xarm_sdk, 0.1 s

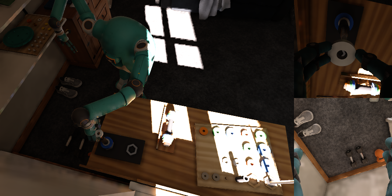R 225 -435 190, 0 -1 -100, 0 100 -1, 126, tips 0 -75 146, 12 74 147, -12 74 147. L 638 316 310, 0 1 -100, -88 -47 0, 37, tips 0 28 145, 12 -25 146, -12 -27 146. Base. Camera 686 714 1181, -37 -30 -88, -56 83 -4
right.set_servo_cartesian([224.8, -434.5, 190.1, -179.4, -0.3, 180.0])
right.set_gripper_position(850)
right.move_thumb(0.0, -74.9, 145.6)
right.move_index(11.5, 73.7, 146.7)
right.move_middle(-11.5, 73.7, 146.7)
left.set_servo_cartesian([638.2, 316.3, 309.8, -179.8, 0.3, -61.8])
left.set_gripper_position(246)
left.move_thumb(0.0, 27.6, 145.1)
left.move_index(11.5, -24.9, 146.1)
left.move_middle(-11.5, -27.2, 146.1)
base.move(0.0, 0.0, 0.0)

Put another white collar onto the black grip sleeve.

right.set_servo_cartesian([224.9, -434.8, 189.9, -179.4, -0.3, 180.0])
right.move_index(11.5, 73.6, 146.8)
right.move_middle(-11.5, 73.6, 146.8)
left.set_servo_cartesian([643.1, 302.7, 302.9, -179.6, 1.2, -61.7])
left.set_gripper_position(143)
left.move_thumb(0.0, 17.9, 142.8)
left.move_index(11.5, -17.0, 144.1)
left.move_middle(-11.5, -20.2, 144.3)
